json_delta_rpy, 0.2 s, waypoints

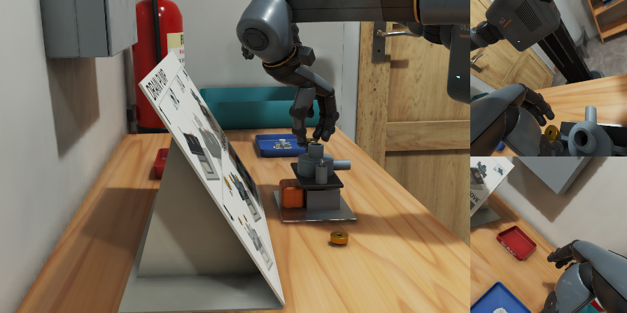R 531 -190 233, 0 0 -100, 100 0 0, 96, tips 17 -13 122, 29 106 123, 6 107 125, -18 107 121. L 552 153 116, 0 -2 -100, 86 51 -1, 35, tips 17 -21 123, 26 -73 124, 6 -73 125, -13 -40 66. Camera 858 1059 341, -18 -95 -27, -98 19 -2

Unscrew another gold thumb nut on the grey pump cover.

{"right": {"position": {"x": -0.4, "y": -0.4, "z": 0.1}, "rotation": {"roll": 0.1, "pitch": 0.0, "yaw": 0.0}}, "left": {"position": {"x": 0.9, "y": 0.6, "z": -1.9}, "rotation": {"roll": 0.9, "pitch": -0.2, "yaw": -30.2}, "thumb": {"thumb_x": 0.1, "thumb_y": 0.0, "thumb_z": 0.0}, "index": {"index_x": 0.1, "index_y": -0.5, "index_z": -0.1}, "middle": {"middle_x": 0.0, "middle_y": 0.3, "middle_z": 0.2}, "ring": {"ring_x": -0.2, "ring_y": -0.1, "ring_z": -0.2}}}
